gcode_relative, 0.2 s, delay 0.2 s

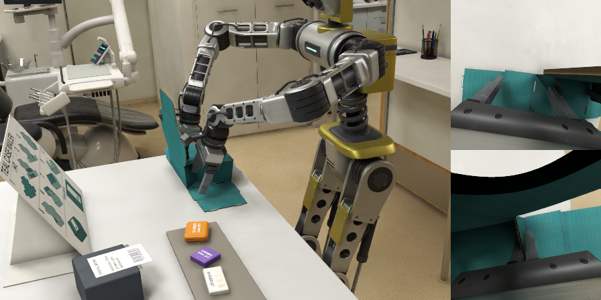R 510 -125 867, 26 3 -97, 12 -99 0, 2. L 498 121 896, 32 -21 -92, 2 -97 23, 91. Base. Camera 700 1446 1502, -19 -91 -36, -97 23 -5

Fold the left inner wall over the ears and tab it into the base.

T1 G91 G1 X0.0 Y0.0 Z0.0 A0.0 B0.0 C0.0 S0.0
T2 G91 G1 X-12.7 Y28.8 Z7.2 A-6.8 B3.2 C-1.4 S37.1
